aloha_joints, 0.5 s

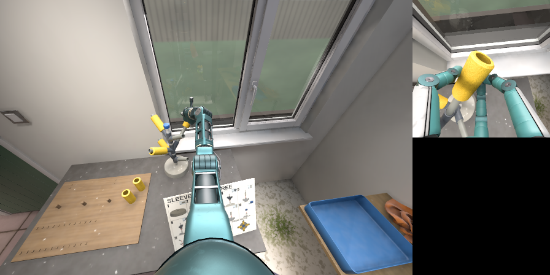R joints -10 60 47 45 -55 99, 800 198 331, 60 14 -79, -23 -91 -34, 29, tips 0 -48 154, 9 5 154, -9 5 154. Torso joints 750. Base. Head 8 43. Camera 112 12 850, 72 10 -68, 14 -99 0
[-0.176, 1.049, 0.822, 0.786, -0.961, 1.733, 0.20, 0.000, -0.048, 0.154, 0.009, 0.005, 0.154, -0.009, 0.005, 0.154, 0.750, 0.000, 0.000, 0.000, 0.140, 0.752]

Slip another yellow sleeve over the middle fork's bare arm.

[-0.138, 0.833, 0.963, 1.176, -0.982, 1.419, 0.09, 0.000, -0.030, 0.151, -0.001, -0.001, 0.149, 0.002, -0.001, 0.148, 0.750, 0.000, 0.000, 0.000, 0.142, 0.753]
